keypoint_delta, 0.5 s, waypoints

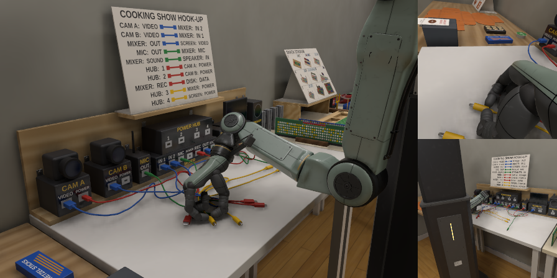R -1 425 759, 17 89 -42, -94 1 -34, 0, tips 23 42 129, 25 67 131, 8 52 85, -14 49 76. Base. Camera 426, 0 27 96, 100 1 0

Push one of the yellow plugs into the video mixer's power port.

R500485500t501509496i502491495m500501494r500501495 B500500500
